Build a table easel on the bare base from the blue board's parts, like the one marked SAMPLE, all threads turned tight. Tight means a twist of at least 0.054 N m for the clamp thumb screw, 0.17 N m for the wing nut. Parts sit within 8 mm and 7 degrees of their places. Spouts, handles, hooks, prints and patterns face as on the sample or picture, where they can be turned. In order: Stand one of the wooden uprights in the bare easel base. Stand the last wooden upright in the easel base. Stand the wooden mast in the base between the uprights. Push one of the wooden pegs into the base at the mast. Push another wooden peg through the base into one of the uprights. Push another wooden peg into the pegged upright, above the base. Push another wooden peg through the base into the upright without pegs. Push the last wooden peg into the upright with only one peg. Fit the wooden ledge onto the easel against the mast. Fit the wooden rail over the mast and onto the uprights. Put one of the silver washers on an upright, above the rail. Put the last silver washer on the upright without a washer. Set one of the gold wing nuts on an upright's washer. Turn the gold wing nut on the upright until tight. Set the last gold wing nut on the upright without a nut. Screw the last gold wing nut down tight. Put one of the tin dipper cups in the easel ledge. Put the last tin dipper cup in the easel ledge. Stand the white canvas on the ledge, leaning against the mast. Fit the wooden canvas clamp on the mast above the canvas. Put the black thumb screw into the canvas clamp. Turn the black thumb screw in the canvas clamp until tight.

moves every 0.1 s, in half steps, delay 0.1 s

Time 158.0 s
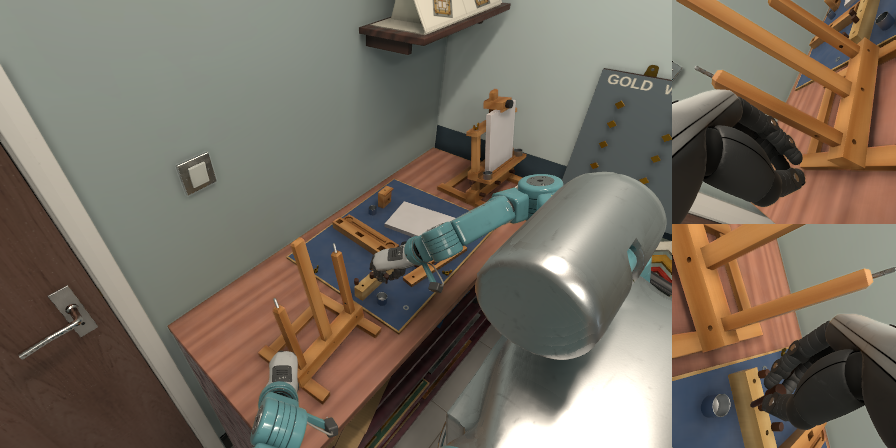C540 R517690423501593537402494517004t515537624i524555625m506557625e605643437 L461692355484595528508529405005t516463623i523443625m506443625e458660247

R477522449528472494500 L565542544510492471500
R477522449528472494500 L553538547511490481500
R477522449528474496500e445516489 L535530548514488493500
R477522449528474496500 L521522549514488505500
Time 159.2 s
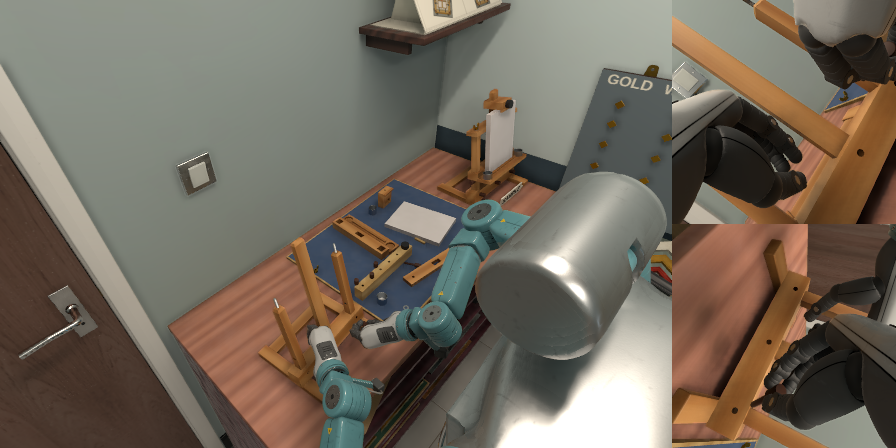C540 R502703395472557578410512459004t515537624i524555625m506557625e575654428 L473703384467581548523557421007t515464624i523442625m506442625e483693270

R491518481524470499500e484492495
R493518480524470499500m500491496e488494497
R493518482524470499500
R493518484524470499500
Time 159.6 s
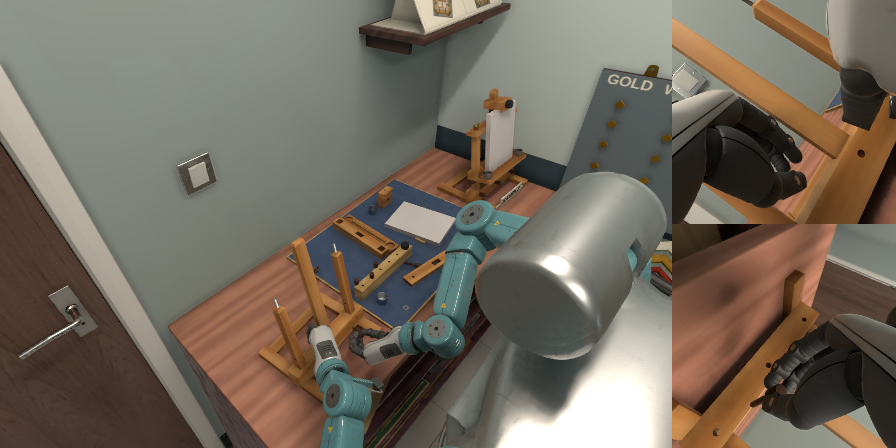C540 R500706391455542579421522443004t515537624i524555625m506557625e571653427 L472703384467581548523557421007t515464624i523442625m506442625e483693270

R493518484522470497500
R493518482522470497500
R493518482524470499500
R491518485524470499500
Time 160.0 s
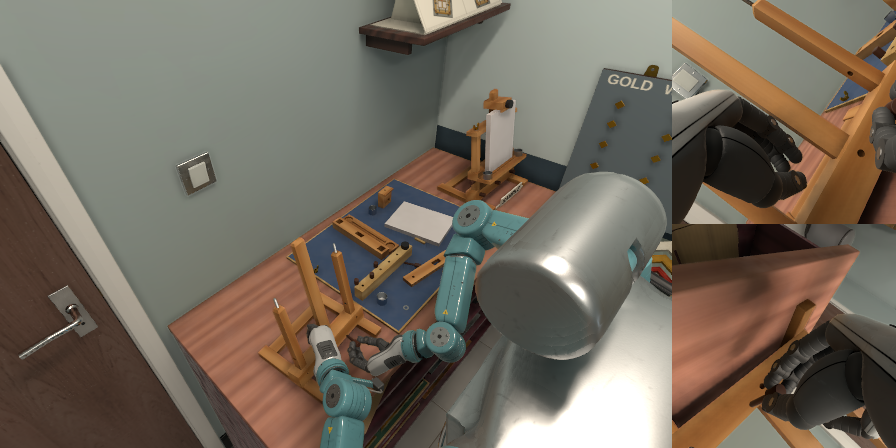C540 R497709387439530573435534432004t515537624i524555625m507557625e569652426 L472703384467581548523557421007t515464624i523442625m506442625e483693270

R491516487522470499500
R493514486522472499500e504502502
R495512490516478499500e512512501
R498508494510486497500e512510501
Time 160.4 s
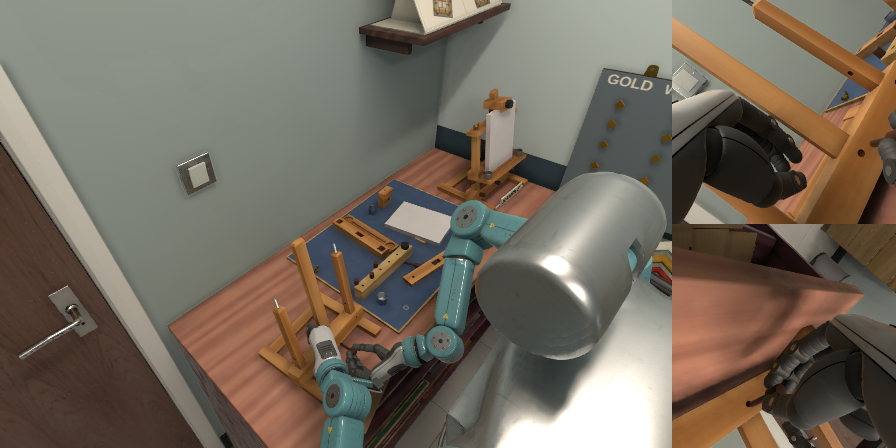C540 R495712384425519563451547427004t515537624i524555625m507557625e568652426 L472703384467581548523557421007t515464624i523442625m506442625e483693270

hold
hold
R500502500500500500500
hold
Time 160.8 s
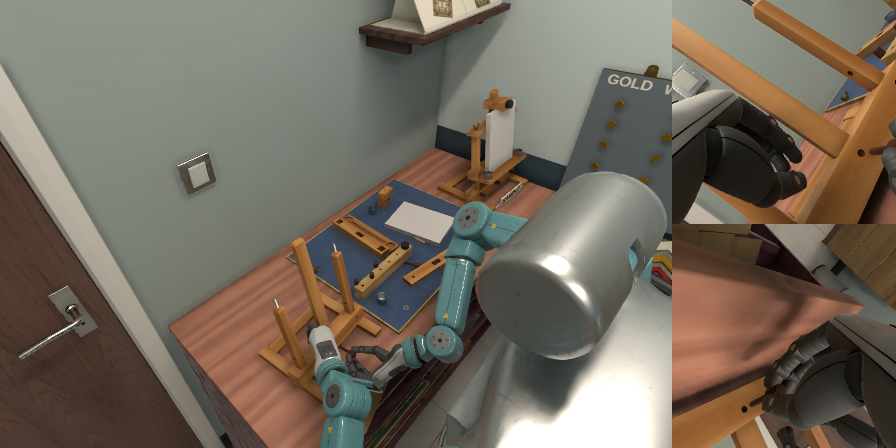C540 R495713383422518560454549426004t515537624i524555625m507557625e570653426 L472703384467581548523557421007t515464624i523442625m506442625e483693270

Ri498494498m499490495
L498506502502500500500
L494516504
L492524506
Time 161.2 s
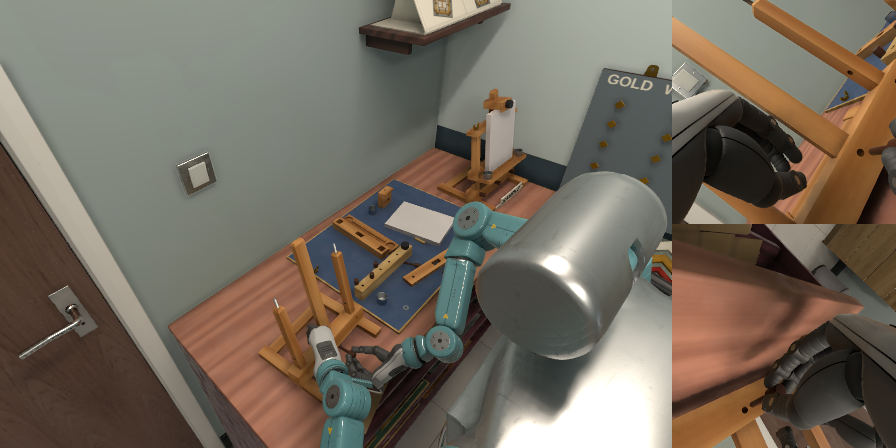C540 R495713383422518560454549426004t515537624i524555625m507557625e570653426 L472704384467581549523557421007t515464624i523442625m506442625e483693270

L490528507
L494528506
L498524504
L498522502500500500500t500505502
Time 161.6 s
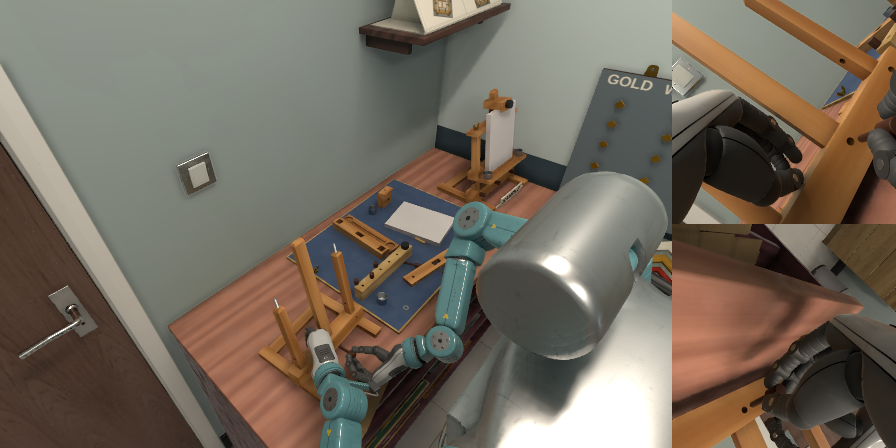C540 R495713383422518560454549426004t515537624i524555625m507557625e570653426 L471709385467580550523558422002t515459622i523442625m506442625e485694270

L498520502t501508503
Lt501511504
Lt501514504
Lt502517505
Lt502519505
Lt502520505
R496500504500498500500 Lt503522505
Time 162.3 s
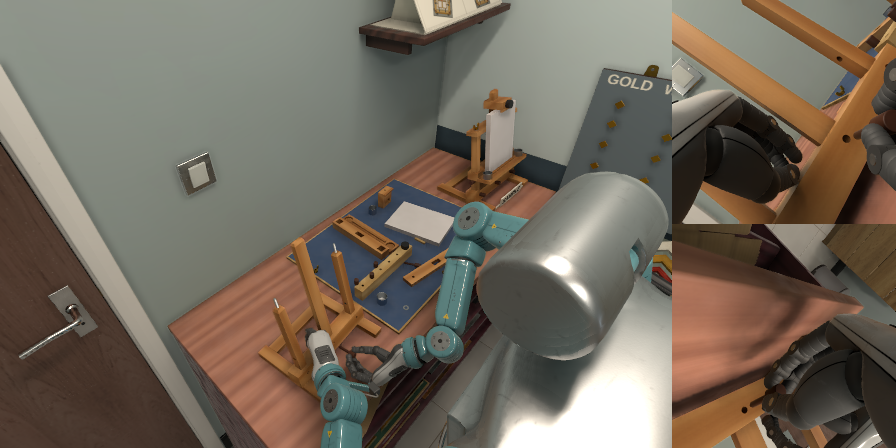C540 R495713383422518560454549426004t515537624i524555625m507557625e570653426 L470710386466580550522559422000t514456621i523442625m506442625e486694270

R494500506500496502500 Lt503523505
R491500513500494502500 Lt503525505
R487502515498492500500e519498511 L500518498t503526505
R487502515e521504509 Lt504527505
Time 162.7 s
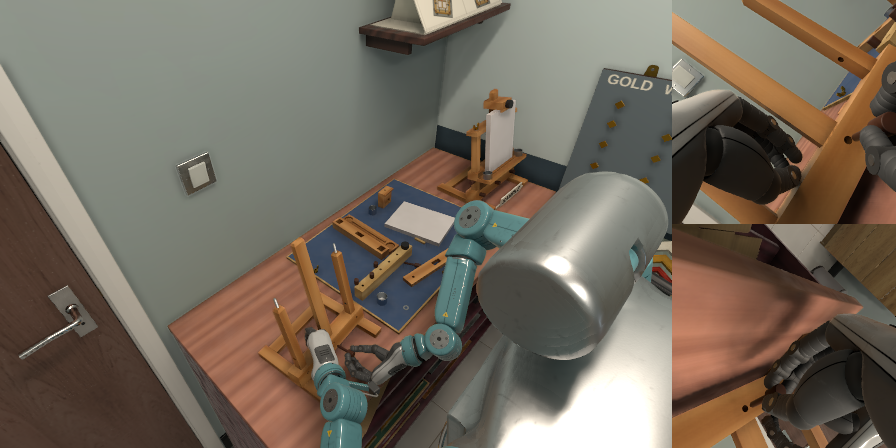C540 R494713384421517558456549425004t515537624i524555625m507557625e571652427 L470709386466579551522559422001t514457622i523442625m506442625e486694270

R489502511500498500500e514508503 Lt504528505
R488502509 Lt504529505
R488504509 Lt504530505
R485504513 Lt504531505
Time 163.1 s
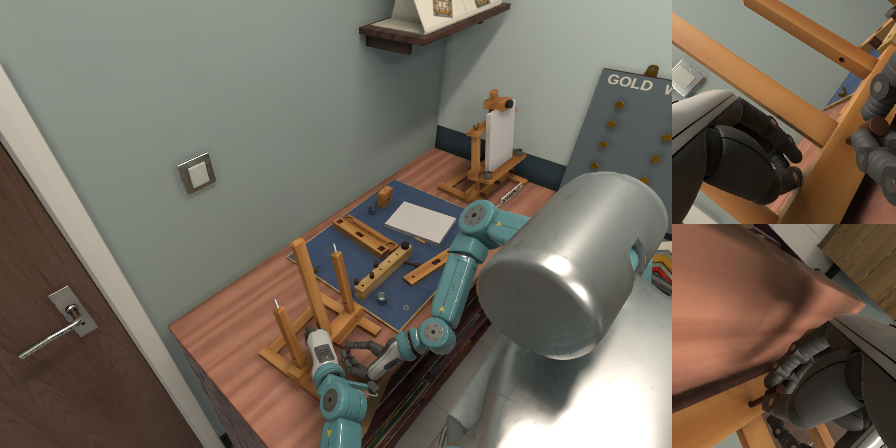C540 R491713387419518556457549424004t515537624i524555625m507557625e574653428 L470709386466579551522559423002t515459622i523442625m506442625e486694271

R481504515 Lt504532505
R479504517 Lt504533504
R477504517
R477504517 Lt504534503
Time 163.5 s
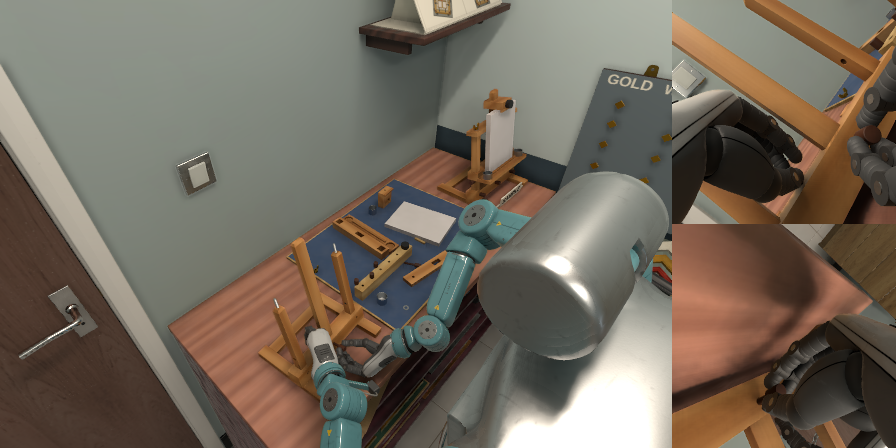C540 R488714389419518556458549424004t515537624i524555625m507557625e573653428 L470709386466579551522560423003t515460624i523442625m506442625e486694271

R479502515 Lt504535503
R485502513
R488502509 Lt505536503
Lt505536503
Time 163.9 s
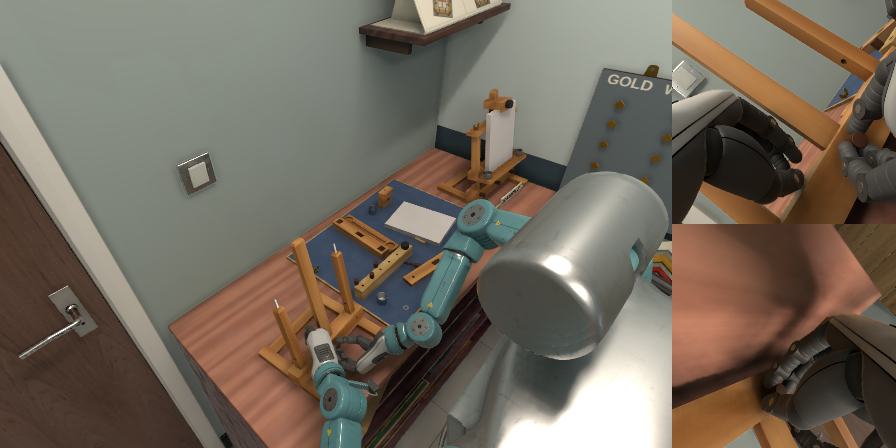C540 R485715391419518556458549424004t515537624i524555625m507557625e573653428 L470708387466579551522560423004t515461623i523442625m506442625e486694271

Lt505537503
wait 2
R494500504t501507498i499497499m499495498 Lt505538502
R496500502t501500500i500499500m500499500
R498500502t500499500i500501500m500501500
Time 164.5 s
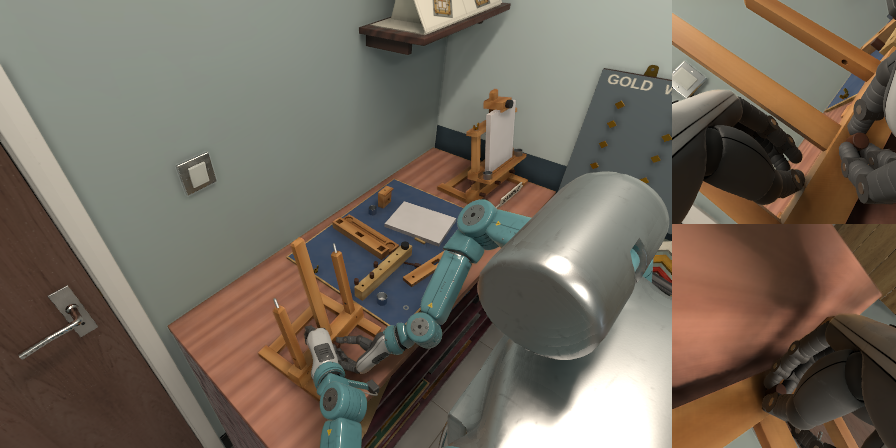C540 R485715391419518556457549424004t515537624i524556625m506557625e572653427 L470708387466579552522560423005t515462623i523442625m506442625e486694271

R502498500t500498500i500502500m501502500
R510498493t500498500i500502500m500502500
R515498485t500497500i500503500m500503500e498500500
R511504475500504500500t500495500i499506499m500506499e487508491
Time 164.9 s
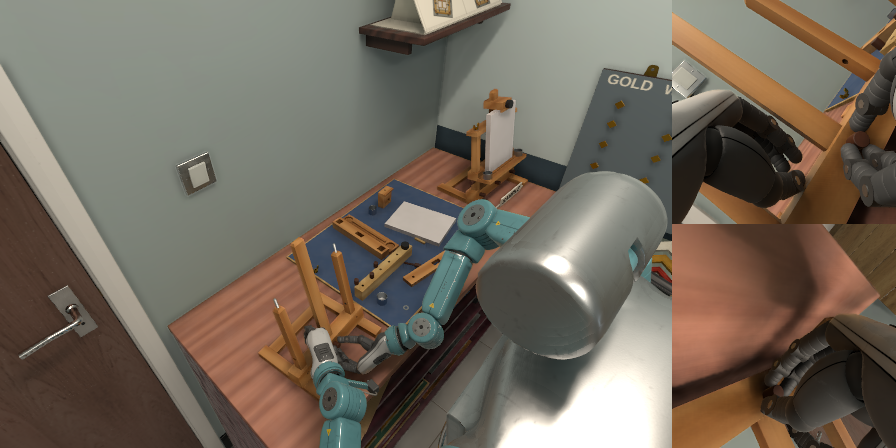C540 R487714390419518556457549424010t515535624i525558626m507560626e573653428 L470708387466579552522560423006t516463623i523442625m506442625e486694271

R498508470502506500500t500495500i499506500m500505499
R489510479502506500500m500503500
R484508493500504500500
R484508505
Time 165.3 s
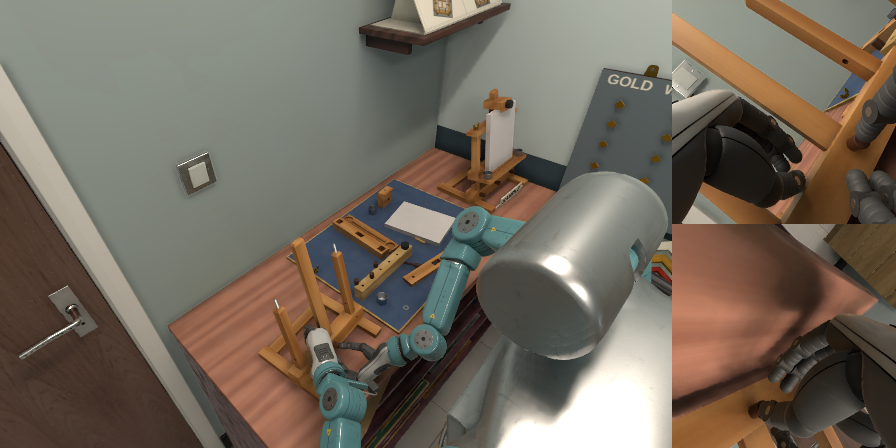C540 R486716386421517559455549426020t515529624i524564625m507565625e569656425 L470708387466579552522560423006t516463623i523442625m506442625e486694271

R483504511t500501500
R481504515
R481504515t501503500 Lt505535502
Rt501504500 Lt505534503
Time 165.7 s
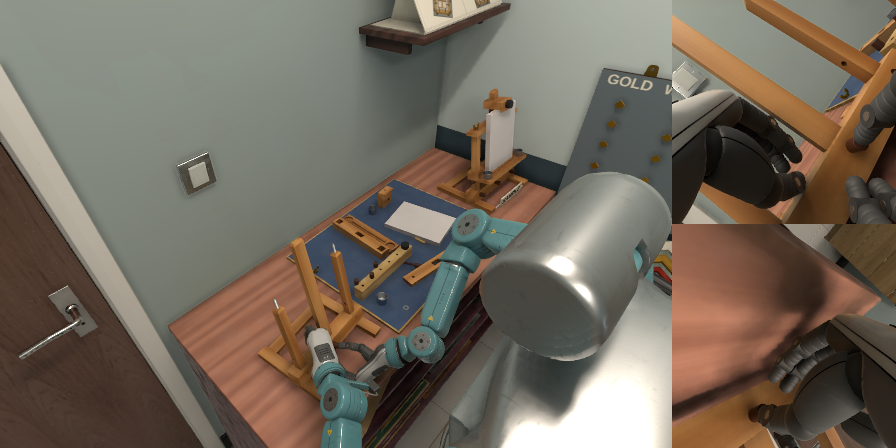C540 R485717386422517560454549426023t514527624i524564625m507565626e569657424 L470708386466579551522560423007t515464623i523442625m506442625e486694271

Rt502505500
Lt506533503
R485502515500500498500t502506500 Lt506532503
Rt503506500 Lt506531503
R483502513t503506500
Lt506530503
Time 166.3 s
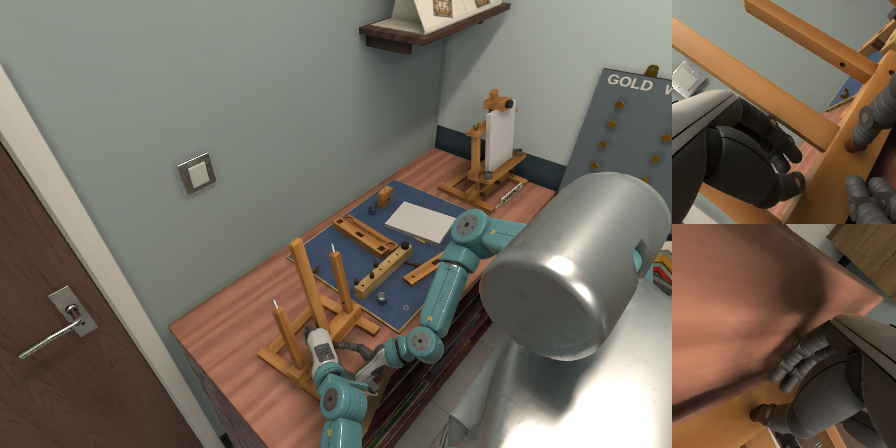C540 R485717386422517561454549426022t514527625i524564625m507565626e568657424 L470708386466579551522560423007t515464623i523442625m506442625e486694271

R492500506t503504499i500502500m500502500 L502526496
R508498496t504504499 L502522498t506529504
R523494489496502500500t503503499i500502500 L500516502t506529504
R539490486488508499500t501501499e519504509 L500508504t505527504
R544488497482514499500t499497500e525504513 L500500508
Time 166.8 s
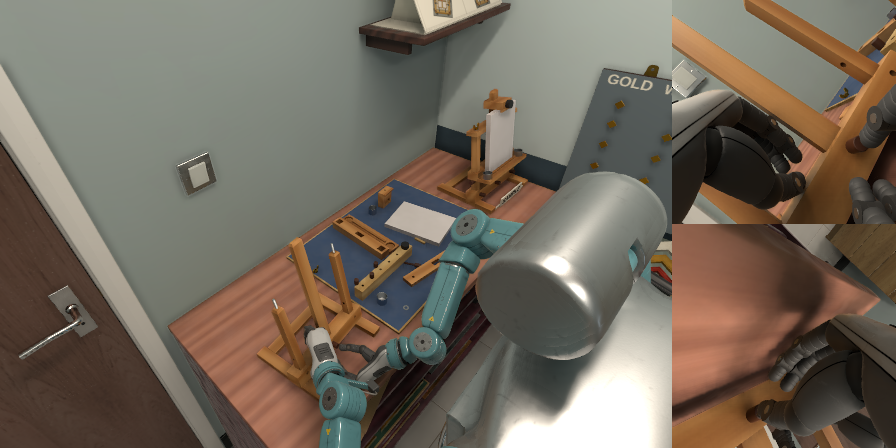C540 R487716385423518561453549426021t517531624i524566625m507566626e569657424 L470708386466579551522559423008t515465624i523442625m506442625e485694271

R541488510476520499500t498496500e533504514 L501494510t504522502
R539488518474524500500 L500486504t504519502
R537488522472526500500 L500478494t504513501
R536486526472526500500 L507470476t502506501
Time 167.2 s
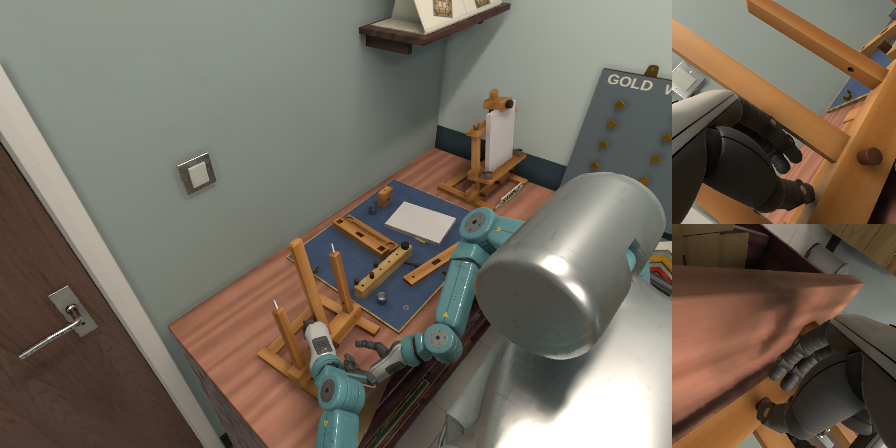C540 R497714386432528567443537427024t516528624i524567625m507566626e576658427 L470705388467580550523558422022t517479626i523442625m506442625e483693274

R534486532472526498500 L519460457t500496500
R530484538472526498500 L533452448t497483498
R527482546472526500500e545478521 L537444450496500498500t496481497e489490477
R525482555472524500500 L534430472492500496500t497485497e477488521
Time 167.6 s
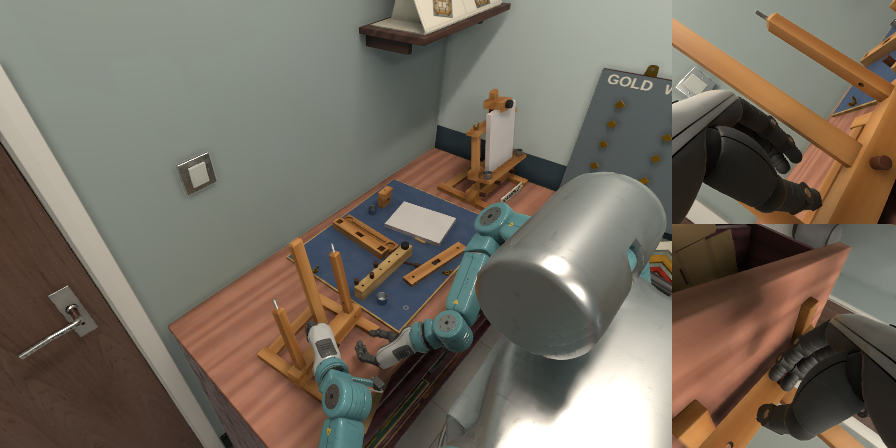C540 R504711393445544571430523432025t515527624i524567625m507566626e586658430 L473697380467580550523558422023t518480627i523442625m506442625e482692268

R522480561472524498500 L528410506484498493500e471486584
R520480567472526496500 L528398530479498489500e470476634
R520478569472526498500 L528392536477500489500t500498500
R520478567472524498500 L520402527479500489500
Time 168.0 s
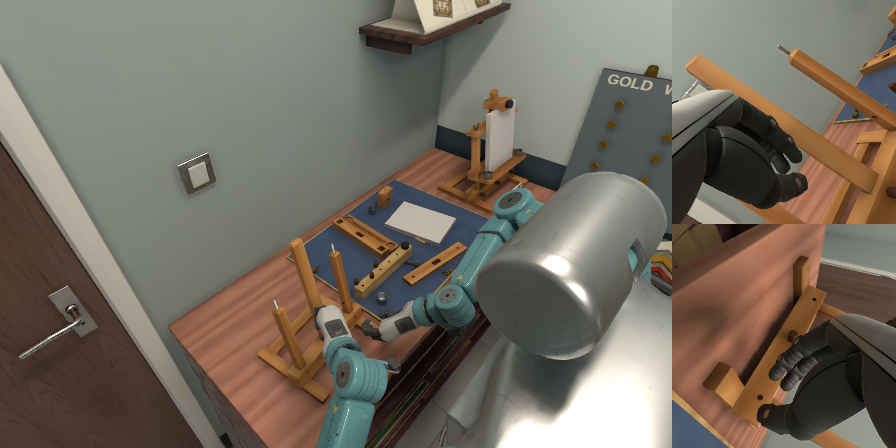C540 R510707405459559569418511443025t515527624i524567625m507566626e596650435 L480679379470586541526549417009t515466624i523442625m506442625e477689283

R520478567474524498500 L505412512481498489500
R520480569474526498500 L477436487485496489500e457440549
R520480569472526498500 L443462459493496488500e447458483
R518478569472524498500 L418482439497494486500e456484440
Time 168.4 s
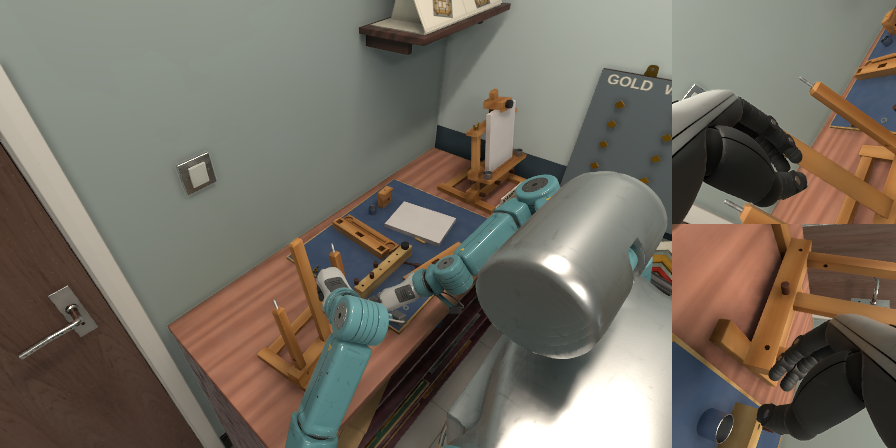C540 R515703419472573562409502458025t515527624i524567625m507566626e608643437 L481661381477593529530535411008t516465624i523442625m506442625e471677305

R518478569472524498500 L412490431499492486500
R520480571472526496500 L414498437499494488500
R520480571472526496500 L419512445499496490500
R518480567472524498500 L425538458
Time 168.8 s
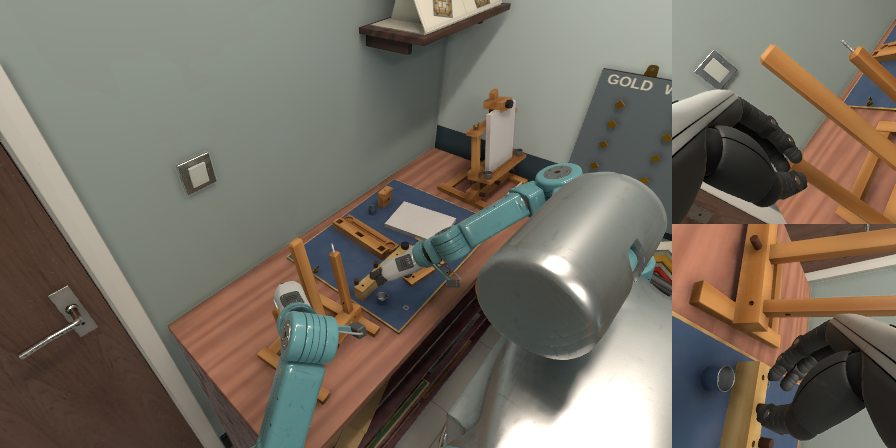C540 R520699434484586549403496476025t515527624i524567625m507566626e616636437 L464658368485595527537531412007t516465624i523442625m506442625e463675291

R514482563472524498500 L439568478498504498500
R507490558472526498500 L449592493496508502500
R497496552472526498500 L452602499498510504500
R485504543472526498500e474492506 L454602499498510504500
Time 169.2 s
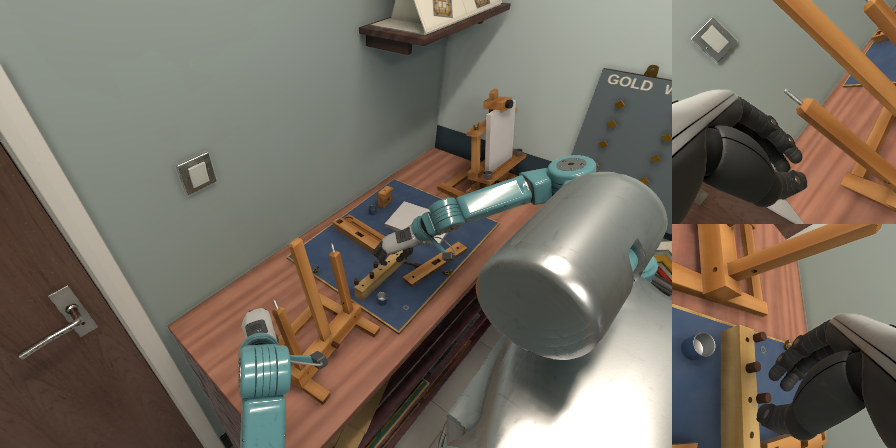C540 R523696447493594532400495495025t515527624i524567625m507566626e620631437 L450671362488596526536529411007t516465624i523442625m506442625e466680275

R472510534472524498500e456494509 L456598499498510502500
R465516526472524498500 L462582498498508502500
R463520522474524498500 L474558500
R469516516480520499500 L486530501500502502500
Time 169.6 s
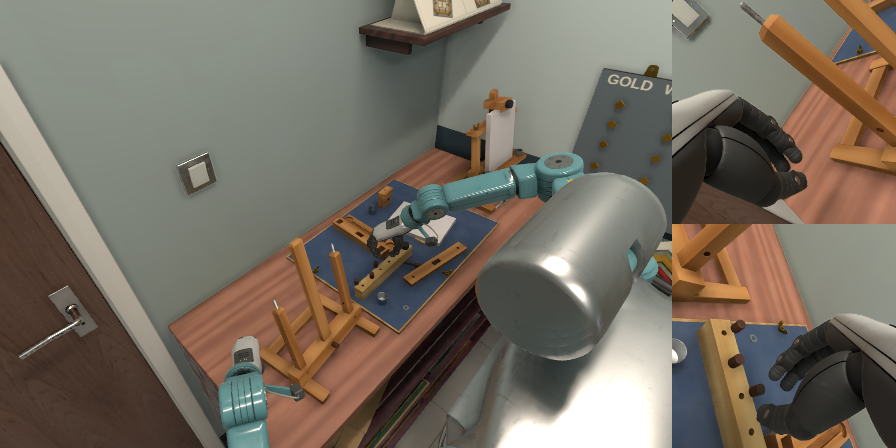C540 R518698454499599512401497514025t515527624i524567625m507566626e612630438 L441691362488596526528528408007t516465624i523442625m506442625e470684266

R479512511486514499500 L496512500
R488508507492508500500
L500500500
R498500500
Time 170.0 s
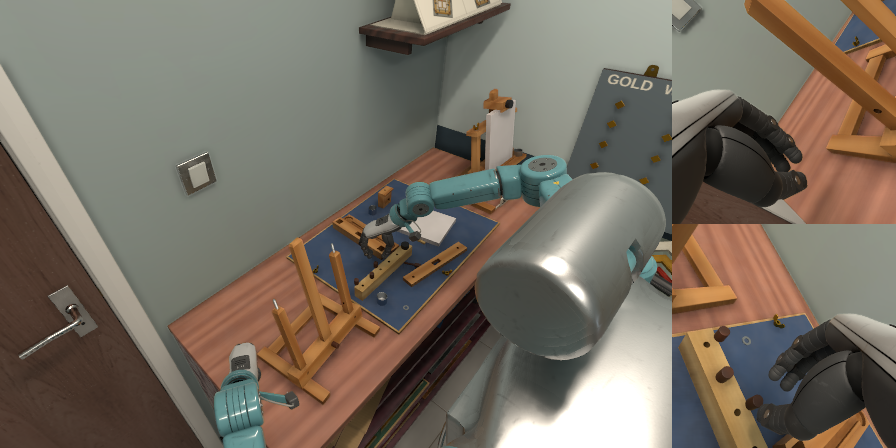C540 R513700456500600500403500525025t515527624i524567625m507566626e605632439 L439695362488596526527528408007t516465624i523442625m506442625e471684265

R500500500500500500500
R500500500
hold
R500506500
R502518500
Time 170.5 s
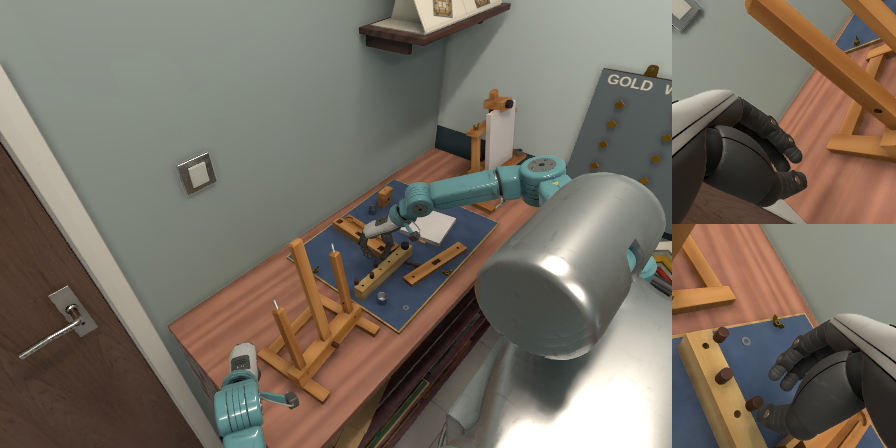C540 R513700456500600500403500525025t515527624i524567625m507566626e605632439 L439695362488596526527528408007t516465624i523442625m506442625e471684265

R502528500
R502534500
R500532500
R500530500
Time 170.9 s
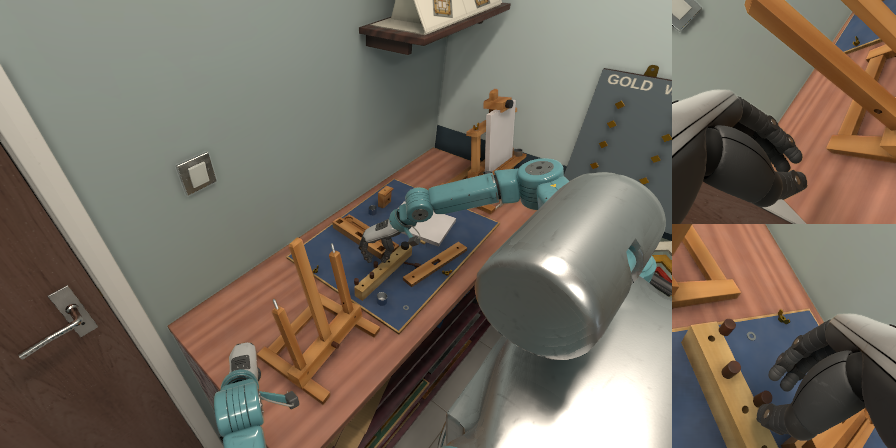C540 R513705456500600500403500525025t515527624i524567625m507566626e604634439 L439695362488596526527528408007t516465624i523442625m506442625e471684265

R500522500
R500514498
R500506500
R500504500
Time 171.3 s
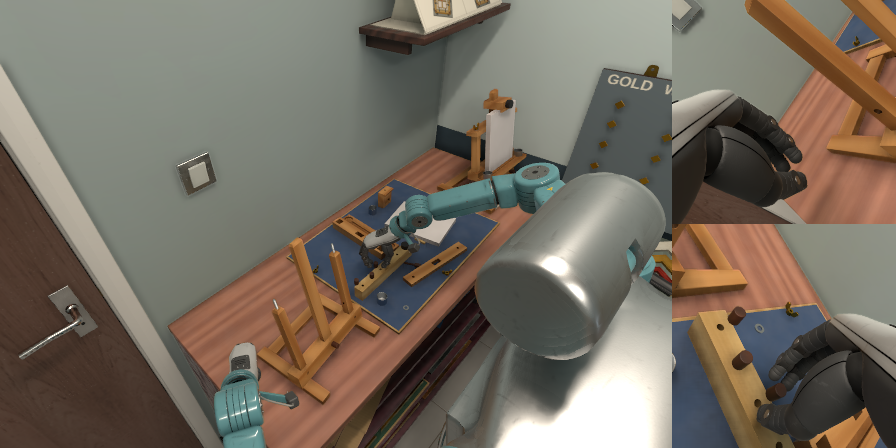C540 R514710456500600500403500525025t515527624i524567625m507566626e603637438 L439695362488596526527528408007t516465624i523442625m506442625e471684265

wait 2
Rt500505500i500495500m500494500
hold
Ri500495500m500494500
Rt500505500i500494500m500494500
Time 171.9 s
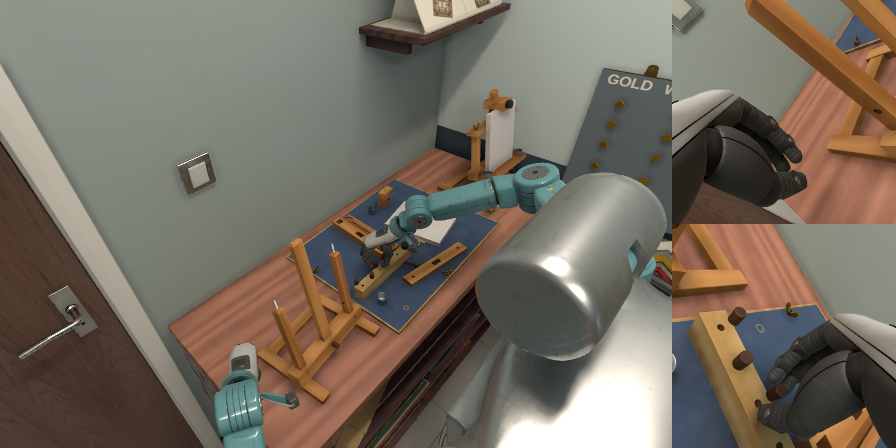C540 R514710456500600500403500525019t515528624i524563626m507562626e603637438 L439695362488596526527528408007t516465624i523442625m506442625e471684265

Rt500505500i500495500m500494500
Rt500505500i500494500m500499500
Rt500506500i500494500
Rt500507500i500494500m500501499
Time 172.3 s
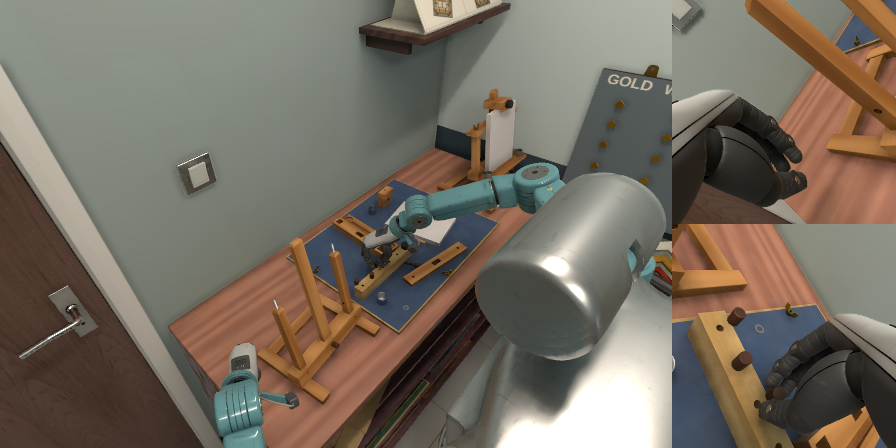C540 R513710456500600500403500525012t515531625i524557626m507558626e603637438 L439695362488596526527528408007t516465624i523442625m506442625e471684265

Rt500507499i500499499
Rt500508499
Rt501507498i499497499m500497499
Rt501512496i499493498m499493497
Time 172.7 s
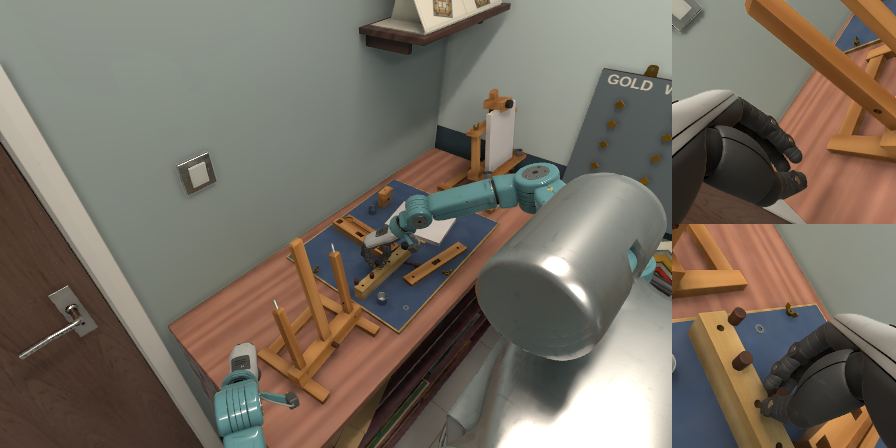C540 R514710456500600500403500525007t515535625i524554625m507560626e603636438 L439695362488596526527528408007t516465624i523442625m506442625e471684265

Rt502517494i498489497m499490496
Rt502518494m499490496
Ri498494498m500489495
Rt500514495
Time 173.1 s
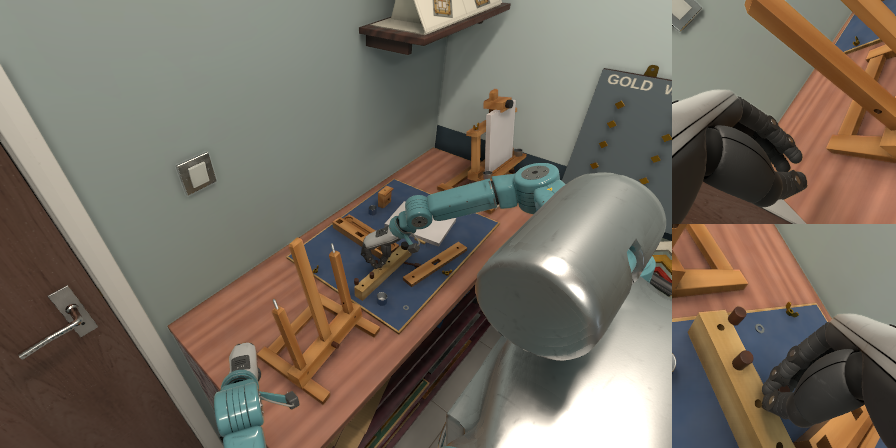C540 R514710456500600500403500525000t516539624i523546623m506560626e603637438 L439695362488596526527528408007t516465624i523442625m506442625e471684265

Ri499497499
hold
hold
R500494500 L502486498502502500500
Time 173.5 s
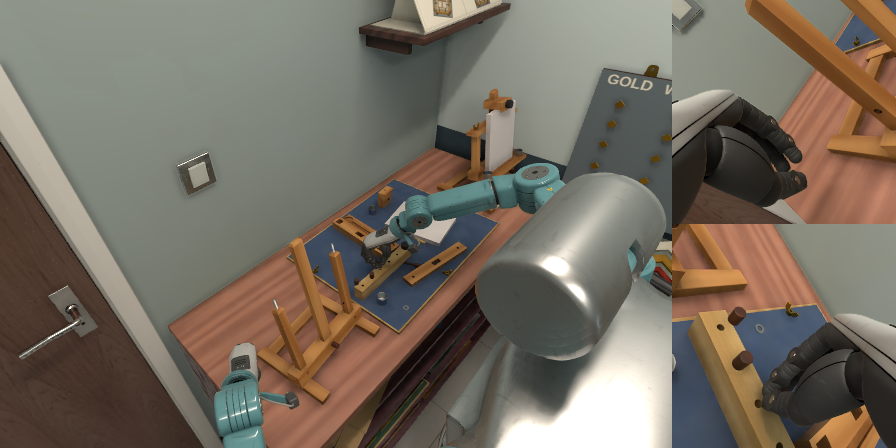C540 R514710456500600500403500525000t516539624i522546623m507560626e603637438 L439695362488596526527528408007t516465624i523442625m506442625e471684265

R500482500 L504468494504506500500
R500462500e504478502 L509440487508510500500
R500448500 L513416483512512499500
R502442498500498500500 L515400481514514499500e475474491
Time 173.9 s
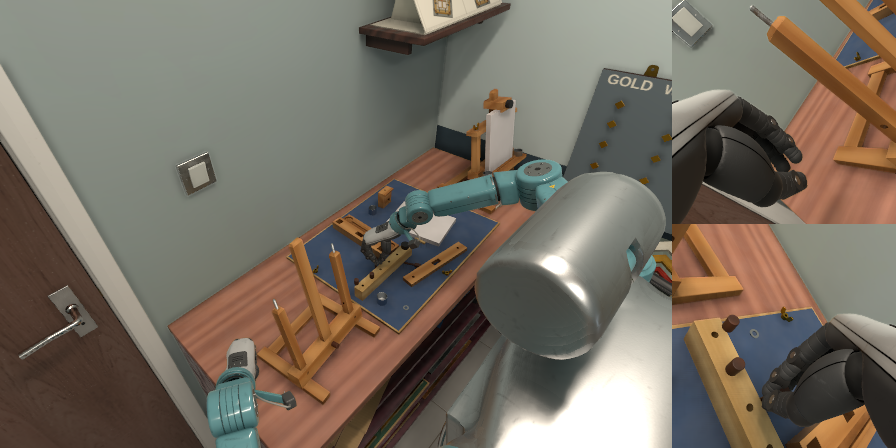C540 R513705456500600500403500525000t516539624i522545623m507560626e604635438 L441685361489595531523532408007t516465624i523442625m506442625e469682263

R506446496502494500500 L515396481514516499500
R513456485510484499500 L515394481514518499500
R521466477516474499500 L515394479514516499500
R526474470520468499500 L515394479514516501500
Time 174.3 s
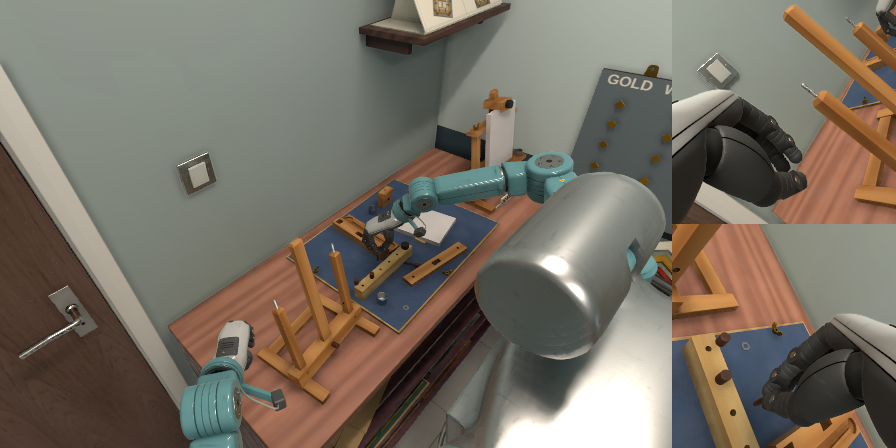C540 R515695454500600505401499517000t516539624i522545623m507560626e608630439 L444663357494591541512542410007t516465624i523442625m506442625e463676262

R526476472520468501500t499513495m499488494 L515396483514516501500
R526478472520468499500 L521408491512516499500
R526478470520468499500 L528424504508514500500e478474533
R524482469520468499500 L544458533502510504500e483484549
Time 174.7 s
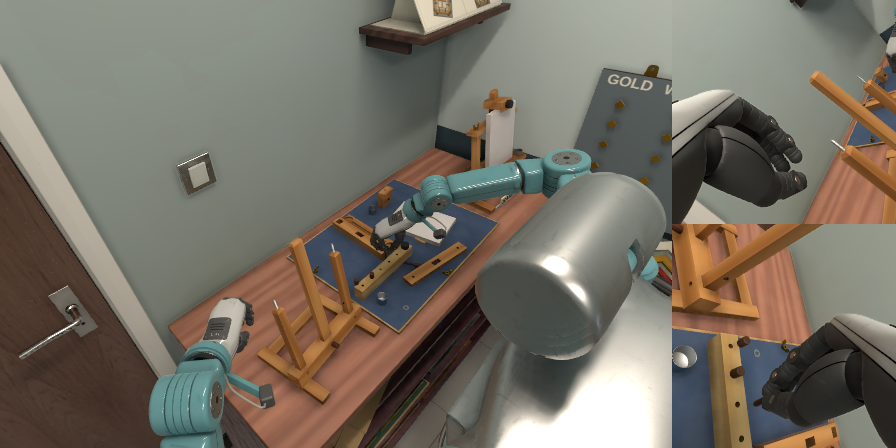C540 R521689448497598520400499493000t516539624i522545623m507560626e615628438 L448642354498587550502550413007t516465624i523442625m506442625e457668263

R520488467520468499500 L560488563498506506500
R514496465520468499500 L569508578496506506500
R508504461520468499500 L571514582494504508500
R503514456520468499500 L571516582494504508500
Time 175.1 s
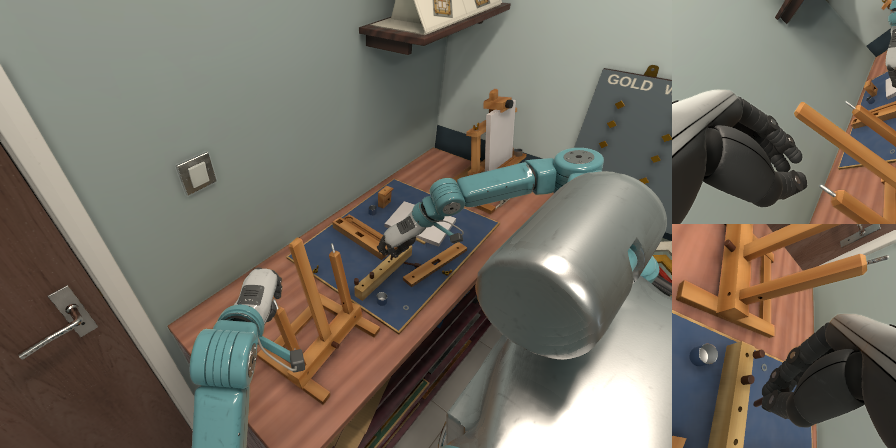C540 R524687442491594533405502470000t516539624i522545623m507560626e621627437 L461640367497587549495548413007t516465624i523442625m506442625e454665276

R497522452520468499500e492500502 L573514584494504508500
R491528450520468499500 L573514584492504508500
R487532451522468499500 L573516582492504508500
R487536451522470501500 L569518580494504508500
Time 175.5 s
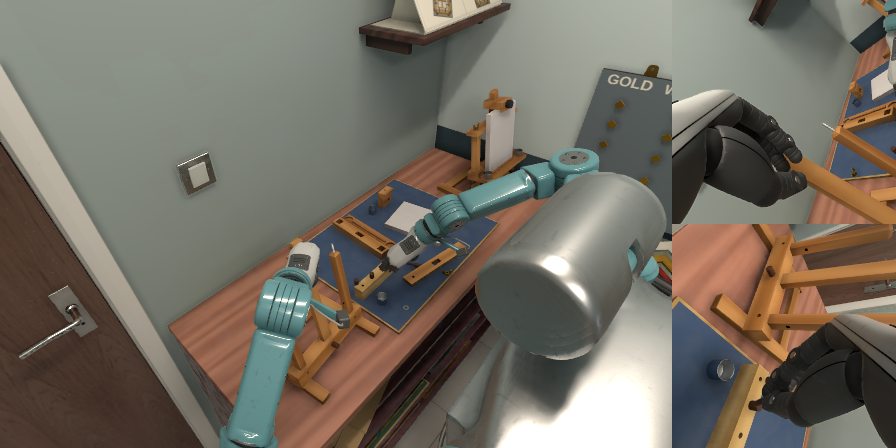C540 R523692432483588545414509449000t516539624i522545623m507560626e619627437 L476643385493590544490543410007t516465624i523442625m506442625e456663295

R487534453522472503500 L563526574494500506500
R487532455522472503500 L545548555496490504500
R488530459524472505500t498513495m499487494 L526572537498478502500
R488528461525474509500 L509592519498470500500
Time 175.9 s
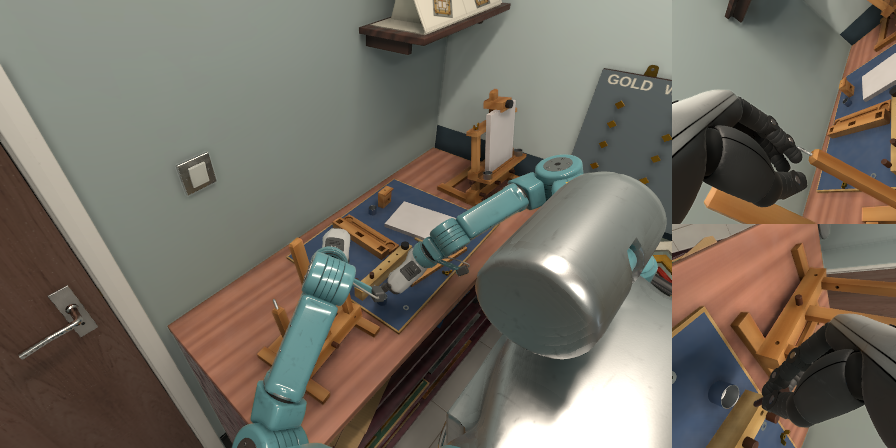C540 R520698423471579554426518435000t516539624i522545623m507560626e614631438 L488651398487591540492539408007t516464624i523442625m506442625e462663310

R488526465527476510500 L501602512498466498500
R488524469527478512500m498489495 L497608510500462498500
R486522471527478514500 L495608510500462498500
R488522473527478516500m498487494 L494606508498462498500
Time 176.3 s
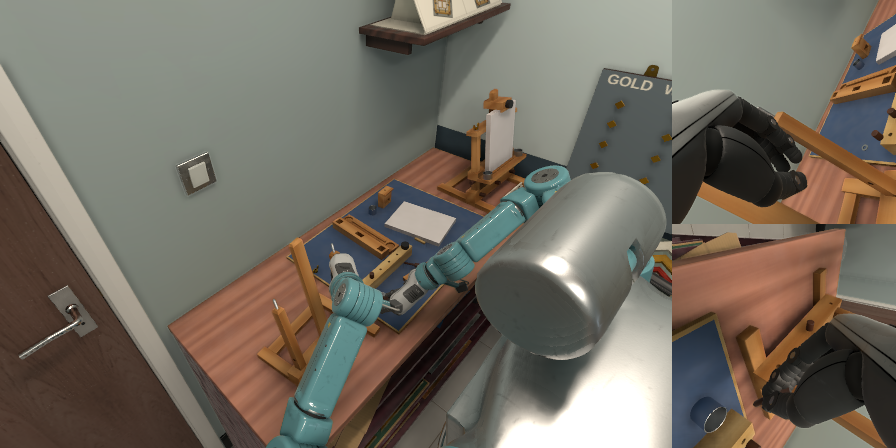C540 R516703416456565562437527427000t515538624i522545623m507559626e610638438 L488673401479592534516538409007t516464624i523442625m506442625e470675308

R488522475529480516500t498510497i500500499m500488495 L494606508498462498500
R488522475529480514500t499505499i500502501m500491496 L497604510498464498500
R486524475529478514500 L496594508498466500500
R486524475527478516500m499492496e491534490 L496570506500474500500
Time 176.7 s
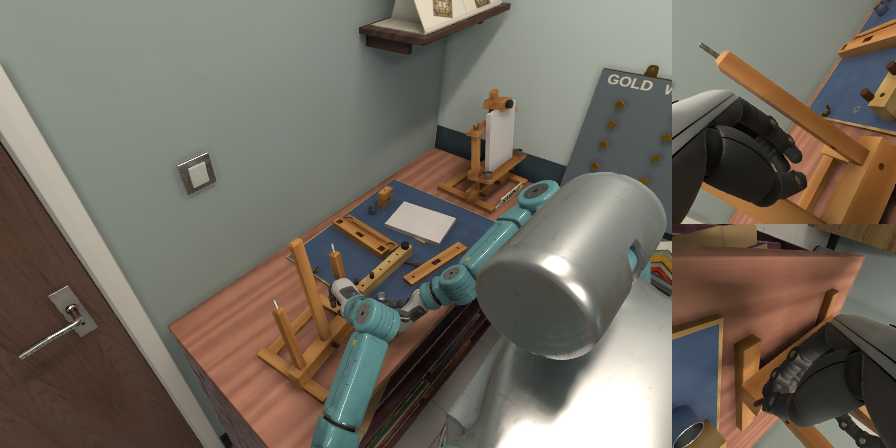C540 R513707410440545566445536425000t515537625i522546623m507559626e609647436 L486695403473593526541535416007t516464624i523442625m506442625e482685307

R488522475527478516500 L498546504500484500500
R489522477527480514500 L498522502
R489522479525482513500t499509497i500499499
R491516485519486511500t499511496i500498499m500492496
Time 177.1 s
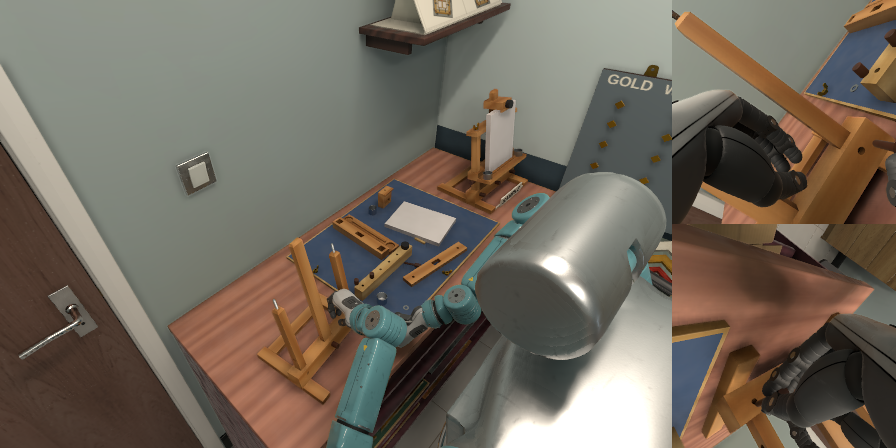C540 R510711405426525562452545425002t515536625i522547624m506558625e607655433 L486704403470593523549536421007t516464624i523442625m506442625e488688307

R493510488512490507500m500491496
Rt499511496
R500502498502498500500i499498499
Rt500511496m499490495
